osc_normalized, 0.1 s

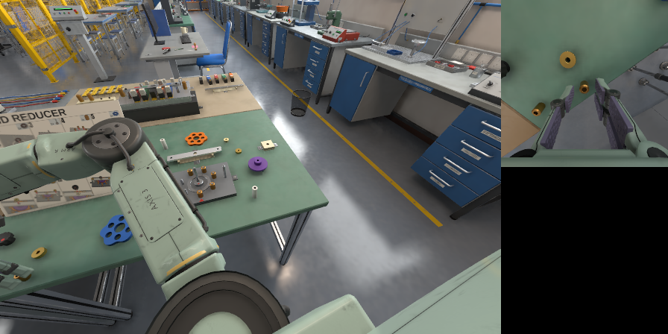R 548 457 45, 0 0 -100, -69 -72 0, 36. Base. Camera 231 -30 522, 64 -26 -72, -38 -93 0

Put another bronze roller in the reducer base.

[-0.001, -0.003, -0.034, 0.000, 0.000, 0.000, 0.85, 0.000, 0.000, 0.000]
